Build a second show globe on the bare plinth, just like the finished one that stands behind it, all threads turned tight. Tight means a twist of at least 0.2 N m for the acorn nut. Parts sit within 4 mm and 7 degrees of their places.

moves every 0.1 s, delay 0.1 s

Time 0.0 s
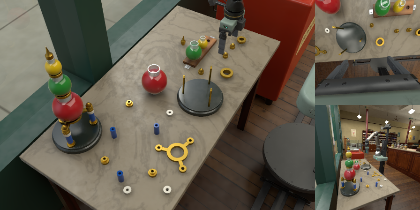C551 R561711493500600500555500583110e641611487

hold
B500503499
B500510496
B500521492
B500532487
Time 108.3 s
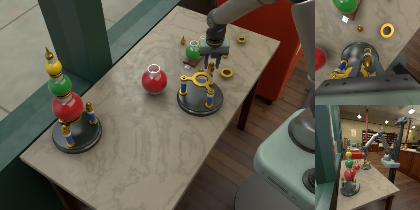C551 R548741493500600500599500510034e589619442

R500500500500447500500
R500500500500447500500
R500500500500448500500
R500500500500448500500
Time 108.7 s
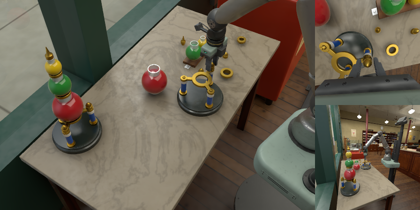C551 R548741493500600500561500579034e593619446

R500500500500447500500
R500500500500447500500
R500500500500448500500
R500500500500448500500
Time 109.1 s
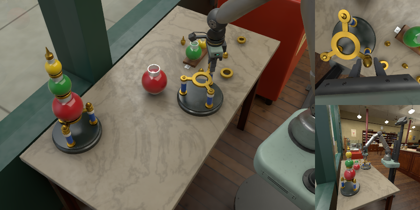C551 R548741493500600500485500599034e598620450

R500500500500447500500
R500500500500447500500
R500500500500448500500
R500501500500448500500e513505515
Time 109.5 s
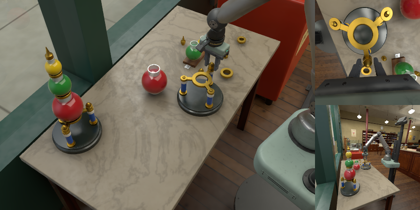C551 R548741493500600500418500558034e603621455

R500501500500447500500
R500500500500447500500
R500500500500450500500
R500500500500462500500
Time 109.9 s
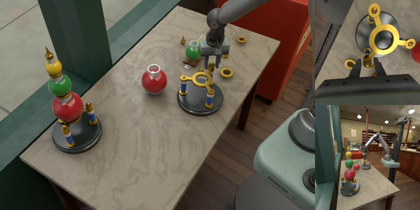C551 R548741493500600500402500481034e608623461

R500501500500477500500
R500501500500489500500
hold
hold
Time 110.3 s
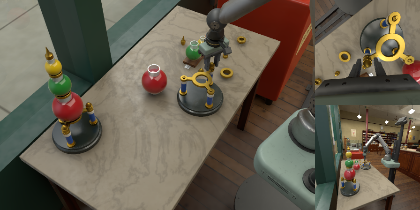C551 R548741493500600500413500452034e611625464

R500500500500500500466
hold
hold
hold
R500500500500504500500
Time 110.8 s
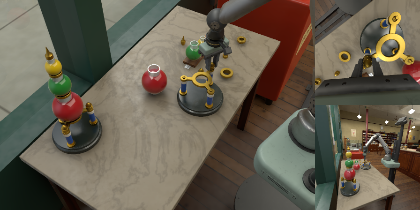C551 R548741493500600500413500451025e611625464

R500500500500524500500
R500500500500544500500
R500500500500552500500
R500500500500554500500
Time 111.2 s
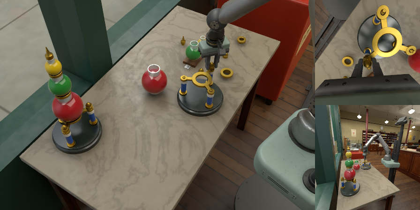C551 R548741493500600500401500485025e609623461

R500500500500554500500
R500500500500554500500
R500500500500554500500
R500499500500554500500
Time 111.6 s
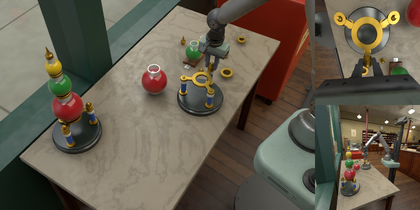C551 R548741493500600500422500562025e603621456

R500499500500554500500
R500499500500554500500
R500499500500554500500
R500499500500554500500
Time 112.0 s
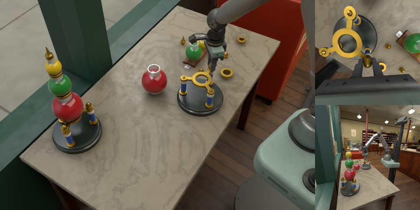C551 R548741493500600500493500600025e598620451

R500499500500554500500
R500499500500554500500
R500499500500554500500
R500499500500554500500
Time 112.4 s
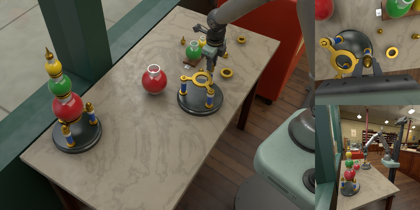C551 R548741493500600500569500573025e593619446

R500499500500554500500
R500499500500554500500
R500499500500554500500
R500499500500554500500
